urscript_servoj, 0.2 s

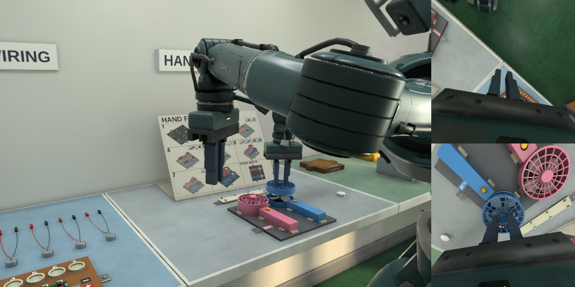R joints 99 41 -114 118 -93 71 -44, 384 -149 84, 1 -1 -100, 86 51 0, 20. L joints 107 73 -93 117 100 -99 44, 380 328 233, 1 0 -100, 0 100 0, 12. Torso joints 385. Base. Camera 119 847 417, 44 -88 -21, -89 -45 1
servoj([1.7217, 0.7163, -1.9811, 2.0598, -1.6261, 1.2471, -0.7712]) # right
rq_move(208) # right
servoj([1.8624, 1.2819, -1.6299, 2.0444, 1.7411, -1.7241, 0.7714]) # left
rq_move(228) # left
set_torso([0.385])
set_base([0.000, 0.000, 0.0000])

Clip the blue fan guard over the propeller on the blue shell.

servoj([1.7171, 0.7095, -1.9806, 2.0556, -1.6292, 1.2443, -0.7652]) # right
rq_move(217) # right
set_base([0.000, 0.000, 0.0003])
